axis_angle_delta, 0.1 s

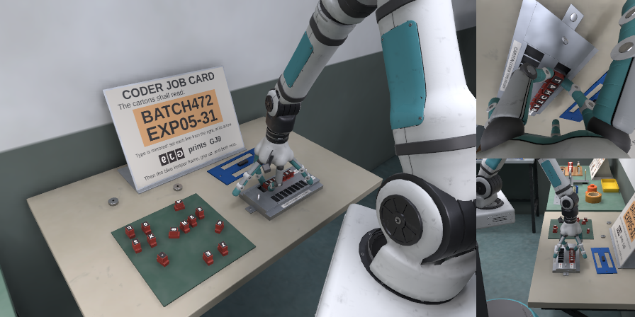R 386 -304 36, 4 -2 -100, 69 -72 4, 87, tips 0 -19 146, 112 -36 129, 10 14 148, -69 95 129, -112 -36 129. Camera 174 427 604, 33 -77 -55, -90 -43 6

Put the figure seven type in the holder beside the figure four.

position: 0.0 0.0 0.0; rotation: -0.92 0.24 0.30 0.1; gripper: 8.8; thumb: 0.0 -0.2 0.0; index: 0.0 0.0 0.0; middle: 0.1 0.0 0.0; ring: 0.0 0.0 0.0; little: 0.0 0.0 0.0
